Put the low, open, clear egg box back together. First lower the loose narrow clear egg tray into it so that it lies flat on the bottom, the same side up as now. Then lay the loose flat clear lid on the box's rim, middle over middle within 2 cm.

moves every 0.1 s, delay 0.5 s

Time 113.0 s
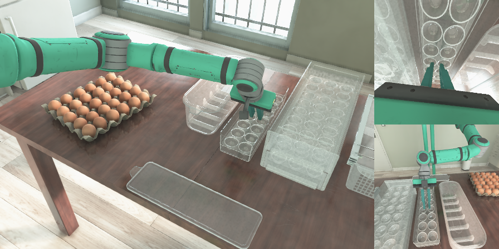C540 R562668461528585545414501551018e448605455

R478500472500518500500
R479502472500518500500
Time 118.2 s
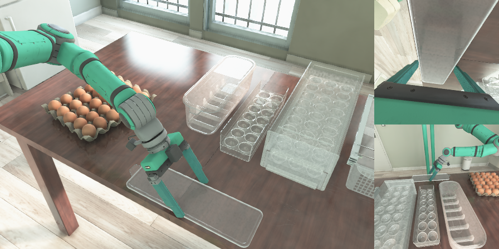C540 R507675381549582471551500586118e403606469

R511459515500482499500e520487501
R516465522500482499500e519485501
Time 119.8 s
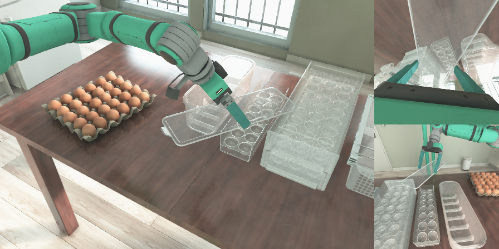C540 R538635426550582527452500587118e429592468

R524500536501484500500e524495489
R524500534501486499500e521495490
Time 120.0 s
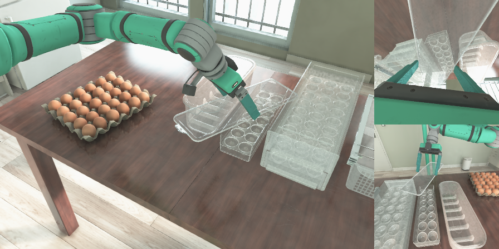C540 R543635434545583534440500580118e433591466

R521501532500489499500e517496491
R518505526500494500500e512498493
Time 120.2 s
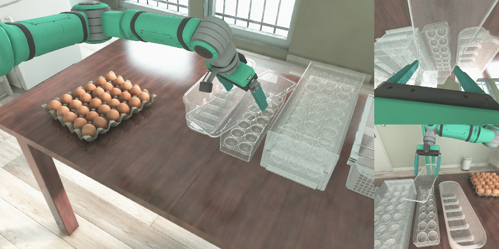C540 R549635443540582540428500570118e439590464

R514508519501498500500
R508508510
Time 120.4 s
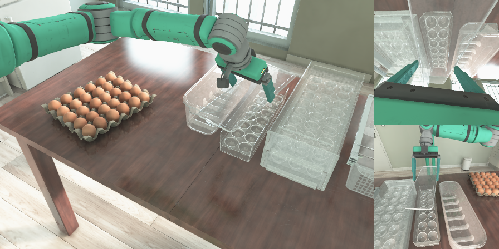C540 R554635451534582545420500560118e444589462

R503508505
hold
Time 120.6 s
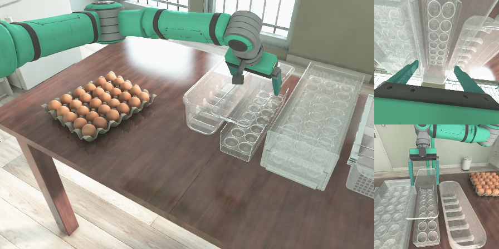C540 R559636458530583548415500552118e448588460

R500501500
hold
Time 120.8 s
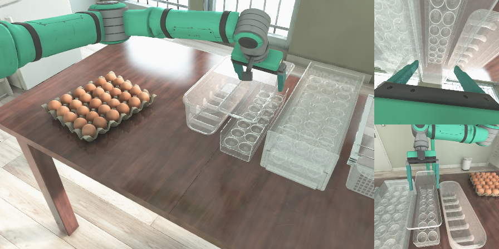C540 R562637462528582549414500550118e450588459

R500500500
R500501500
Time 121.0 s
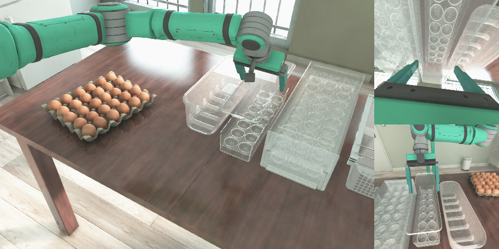C540 R563639463529582549414500551118e451589458

R500510500
R500520500
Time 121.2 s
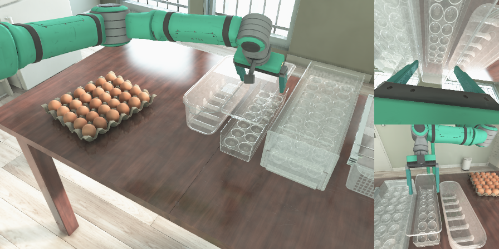C540 R563640463529582549414500551118e450589458

R500529499e498514498
R500532499e498515497
R499529500e498515497
